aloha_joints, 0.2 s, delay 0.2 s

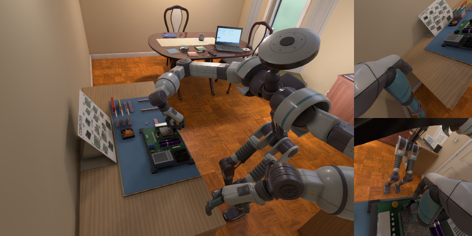R joints 96 55 -76 110 113 -91 -91, 544 -205 88, 0 -1 -100, -81 59 0, 3, tips 21 41 134, 27 73 136, 9 54 84. L joints 56 100 -29 129 86 -49 18, 558 415 236, 0 1 -100, -94 34 1, 119, tips 22 14 152, 30 -130 154, 6 -130 154. Torso joints 428. Base. Camera 918 674 949, -31 -72 -63, -94 33 9
[0.978, 1.747, -0.508, 2.245, 1.494, -0.848, 0.315, 1.00, 0.022, 0.014, 0.152, 0.030, -0.130, 0.154, 0.006, -0.130, 0.154, 1.668, 0.966, -1.330, 1.914, 1.977, -1.582, -1.585, 0.02, 0.021, 0.041, 0.134, 0.027, 0.073, 0.136, 0.009, 0.054, 0.084, 0.428, 0.000, 0.000, 0.000]

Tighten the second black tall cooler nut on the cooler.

[0.975, 1.743, -0.509, 2.243, 1.489, -0.850, 0.316, 1.00, 0.022, 0.014, 0.152, 0.030, -0.130, 0.154, 0.006, -0.130, 0.154, 1.629, 1.048, -1.312, 1.959, 1.958, -1.377, -1.352, 0.00, 0.028, 0.066, 0.119, 0.032, 0.048, 0.120, 0.009, 0.054, 0.079, 0.430, 0.000, 0.000, 0.000]
